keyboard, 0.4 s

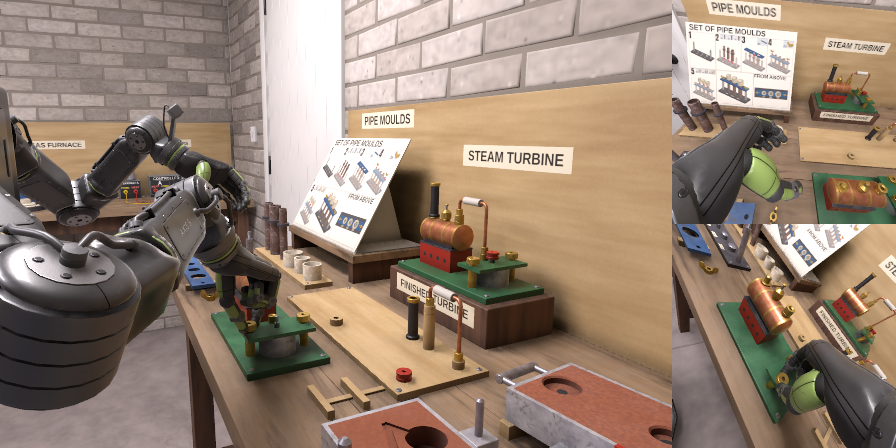R -139 281 698, 1 100 1, 54 -1 84, 1, tips 13 41 121, 16 69 124, 6 45 63, -10 43 56, -22 42 51. L -222 138 1004, 45 77 -46, -71 0 -71, 62, tips 15 -8 124, 21 -85 125, 4 -86 126, -13 -86 122, -28 -88 109. Camera 1196, 0 18 98, 100 1 0

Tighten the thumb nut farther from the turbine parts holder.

R> a3 f2 w1 q1 x1 thumb -3 -8 10 index -4 10 14
